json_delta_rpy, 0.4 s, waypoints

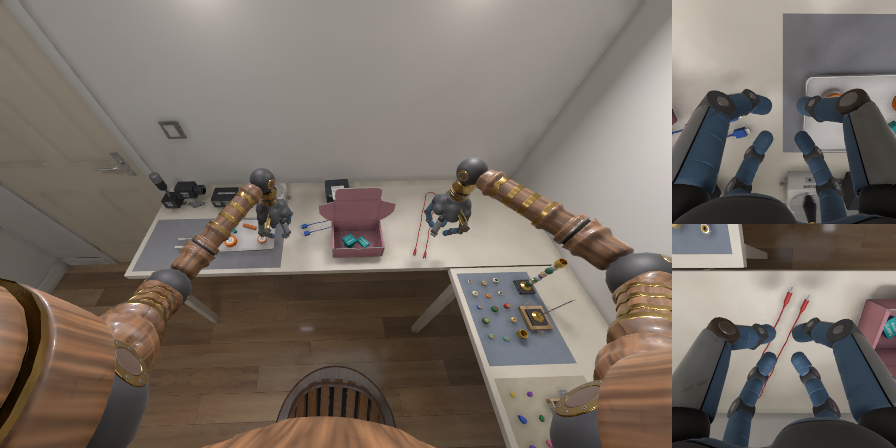R 697 -351 185, 0 0 -100, 63 78 0, 35, tips 0 -28 179, 27 0 179, 0 27 179, -27 0 179. L 698 295 102, -1 0 -100, -78 63 0, 49, tips 0 35 179, 34 0 179, 0 -34 178, -34 0 178. Base. Camera 112 5 943, 60 5 -80, 8 -100 0

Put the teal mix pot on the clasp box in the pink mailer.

{"right": {"position": {"x": 0.3, "y": 0.4, "z": 0.3}, "thumb": {"thumb_x": 0.0, "thumb_y": -0.7, "thumb_z": 0.6}, "index": {"index_x": -0.1, "index_y": 0.0, "index_z": 0.3}, "middle": {"middle_x": 0.0, "middle_y": -0.1, "middle_z": 0.3}, "ring": {"ring_x": 0.1, "ring_y": 0.0, "ring_z": 0.3}}, "left": {"position": {"x": 31.0, "y": 146.0, "z": -5.0}, "rotation": {"roll": 0.2, "pitch": 0.0, "yaw": 0.1}, "grip": 0.26, "thumb": {"thumb_x": 0.0, "thumb_y": 0.4, "thumb_z": -0.3}, "index": {"index_x": 0.4, "index_y": 0.0, "index_z": 0.1}, "middle": {"middle_x": 0.0, "middle_y": -0.4, "middle_z": 0.2}, "ring": {"ring_x": -0.4, "ring_y": 0.0, "ring_z": 0.1}}, "base": {"forward": 0.0, "left": 0.1, "turn_left": 0.0}}
